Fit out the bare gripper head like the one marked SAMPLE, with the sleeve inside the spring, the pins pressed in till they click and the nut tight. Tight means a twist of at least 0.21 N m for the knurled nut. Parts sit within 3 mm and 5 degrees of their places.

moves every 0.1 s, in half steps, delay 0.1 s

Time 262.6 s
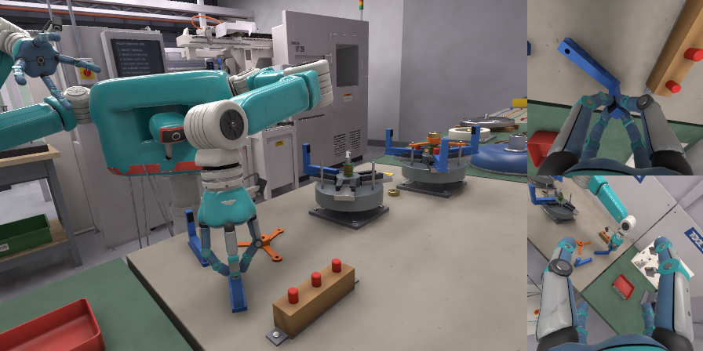C515 R399486410576547455443515419126t500427623i572500623m500572623r428500623e314518430 L484566351502599490598500518010t500511623i512500623m500488623r487500623e525502415

L501482503
L511468509500502500500
L528456521500508500500
L550446536500514500500
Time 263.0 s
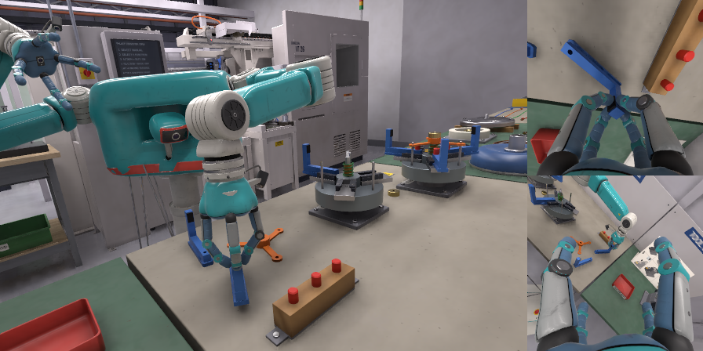C515 R399487410576547455443515419126t500427623i572500623m500572623r428500623e314518430 L486562352502599490599500516010t500511623i512500623m500488623r487500623e526500416

L569446551503522499500
L581450559504526500500
L583452560504526500500
L583452560503526499500
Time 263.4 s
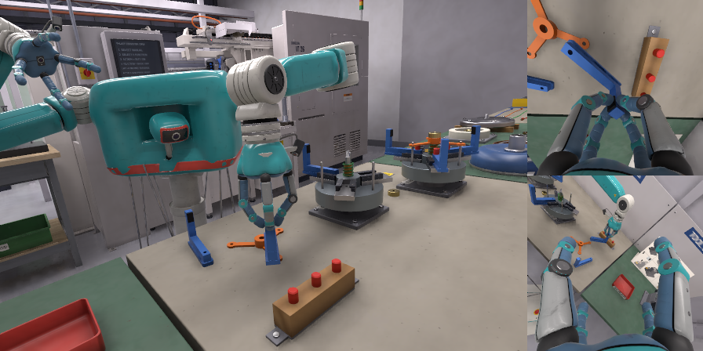C515 R399486410576547455443515419126t500427623i572500623m500572623r428500623e314518430 L499553362501600491600500502010t500511623i512500623m500488623r487500623e541493425

L584452562503526499500
L584452562504526502500
L584452561504526502500
L578460555503524499500
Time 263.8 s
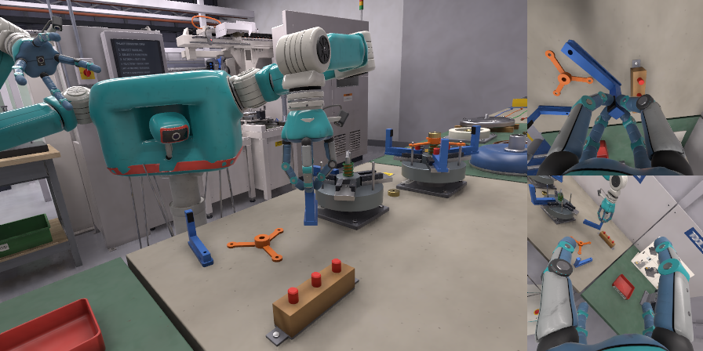C515 R399486410576547455443515419126t500427623i572500623m500572623r428500623e314518430 L517543375499600492598500482010t500511623i512500623m500488623r487500623e555487441

L566478548503520499500
L546494534502514501500
L524504520502508501500
L507508508
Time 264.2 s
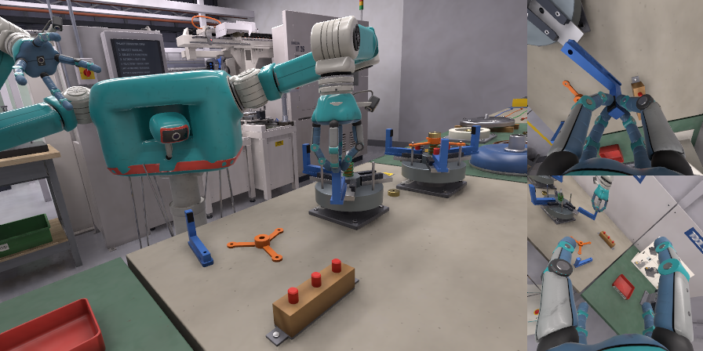C515 R399486411576547455443515419126t500427623i572500623m500572623r428500623e314518430 L532538386497600494594500466010t500511623i512500623m500488623r487500623e562483454

hold
L500498500501500498500
hold
hold
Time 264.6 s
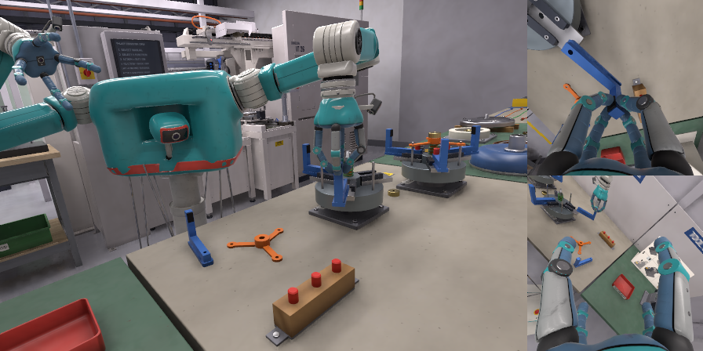C515 R399486410576547455443515419126t500427623i572500623m500572623r428500623e314518430 L533540386498600495594500466010t500511623i512500623m500488623r487500623e563484455

L500504504
L501512507503500499500
L505516509503502497500
L504516511503502497500
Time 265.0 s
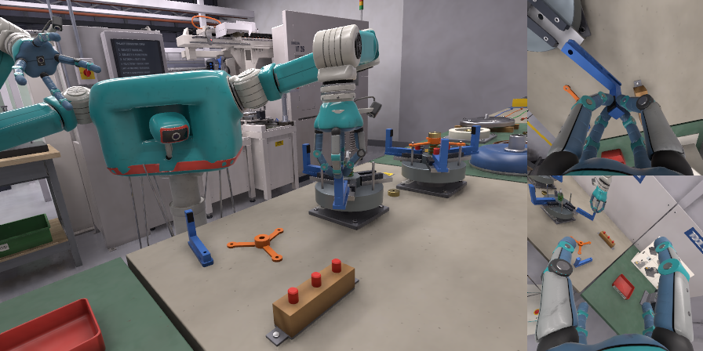C515 R399486411576547455443515419126t500427623i572500623m500572623r428500623e314518430 L533541386498600495594500466010t500511623i512500623m500488623r487500623e563484455

L505508513
L506500516
L505496518
L506496520
